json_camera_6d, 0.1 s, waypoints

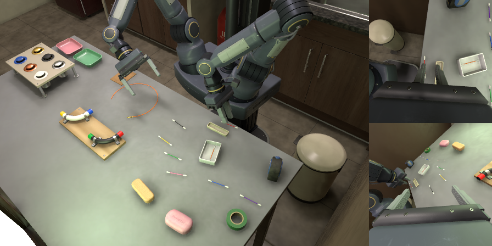R -150 -151 1135, 57 81 -11, -80 58 13, 110. L 162 -20 1137, 37 82 44, -63 57 -54, 24. Camera 901, -7 -66 -75
{"right": {"position": [-0.150, -0.151, 1.135], "rotation": [-0.170, -0.015, -0.985, -0.803, 0.581, 0.130], "gripper": 0.110}, "left": {"position": [0.162, -0.020, 1.137], "rotation": [0.689, 0.080, -0.720, -0.626, 0.567, -0.536], "gripper": 0.024}}

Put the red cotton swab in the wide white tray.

{"right": {"position": [-0.149, -0.151, 1.135], "rotation": [-0.169, -0.015, -0.985, -0.803, 0.581, 0.129], "gripper": 0.110}, "left": {"position": [0.168, -0.028, 1.145], "rotation": [0.737, 0.024, -0.676, -0.548, 0.606, -0.576], "gripper": 0.024}}
